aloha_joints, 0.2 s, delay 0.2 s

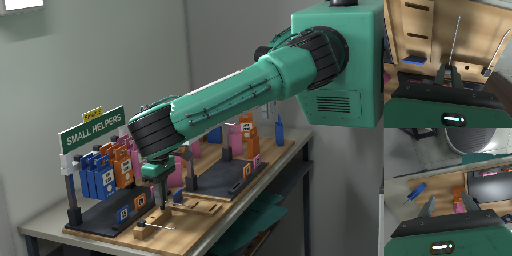R joints 103 71 -124 133 78 -72 -117, 396 -320 185, 0 0 -100, 0 100 0, 66. L joints 69 52 -95 107 70 -74 59, 518 259 76, 0 1 -100, 1 100 1, 17. Torso joints 791. Base. Camera -272 1444 724, 47 -83 -29, -88 -47 -8
[1.203, 0.902, -1.654, 1.874, 1.223, -1.293, 1.027, 0.16, 1.803, 1.235, -2.159, 2.327, 1.365, -1.255, -2.039, 0.60, 0.791, 0.000, 0.000, 0.000]

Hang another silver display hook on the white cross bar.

[1.281, 0.870, -1.639, 1.957, 1.278, -1.379, 1.118, 0.11, 1.805, 1.237, -2.158, 2.327, 1.367, -1.257, -2.041, 0.60, 0.790, 0.000, 0.000, 0.000]
